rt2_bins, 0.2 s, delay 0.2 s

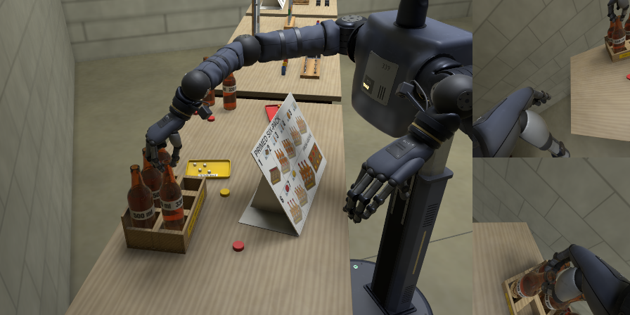R 711 -43 272, 0 0 -100, 99 10 0, 17, tips 16 28 125, 24 61 126, 7 60 126, -10 43 56, -22 42 51. L 403 412 400, 0 0 -100, -100 0 0, 96, tips 15 12 123, 21 -106 124, 4 -106 125, -13 -107 122, -28 -104 102. Base. Camera 848 918 903, -27 -79 -54, -94 34 -2

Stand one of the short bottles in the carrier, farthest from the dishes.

0 129 128 116 128 128 128 249 128 128 128 128 128 128 128 128 128 128 128 128 128 128 128 128 128 128 128 128 128 0 128 128 128 128 128 128 128 128 128 128 128 128 128 128 128 128 128 128
